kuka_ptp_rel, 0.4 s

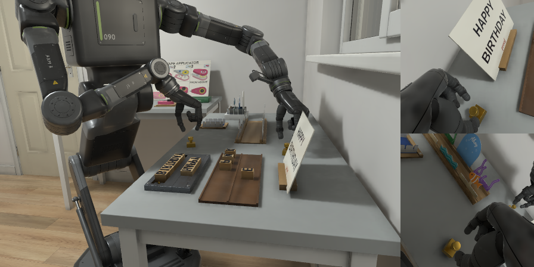R joints 32 4 -83 115 16 -78 28, 197 163 68, -1 0 -100, 41 91 0, 19, tips 15 23 124, 15 71 125, 6 44 74, -10 40 66, -21 39 60. L joints 50 67 -76 99 53 -34 43, 473 328 56, -2 -16 -99, -100 8 1, 18, tips 15 -24 124, 15 -71 125, 6 -43 74, -10 -40 66, -21 -39 60. Torso joints 313. Base. Camera 992 -376 292, -78 57 -25, 60 80 -4

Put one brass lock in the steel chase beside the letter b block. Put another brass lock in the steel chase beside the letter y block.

R: PTP_REL {A1 0.00, A2 -0.05, A3 -0.01, A4 -0.05, A5 -0.01, A6 -0.02, A7 0.00}
R: GRIP(18.7)
L: PTP_REL {A1 -0.32, A2 -1.87, A3 1.02, A4 3.46, A5 -11.46, A6 -9.42, A7 7.39}
L: GRIP(18.4)
